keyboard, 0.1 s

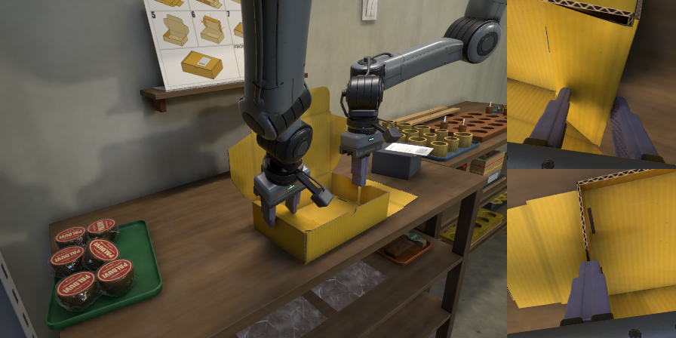R 235 321 705, -1 100 0, -82 -1 -57, 0. L 33 322 572, -3 89 45, -85 21 -48, 46. Base. Camera 390, -2 36 93, 100 7 0

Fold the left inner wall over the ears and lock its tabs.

L> d1 f6 i1 q1 j2 x1
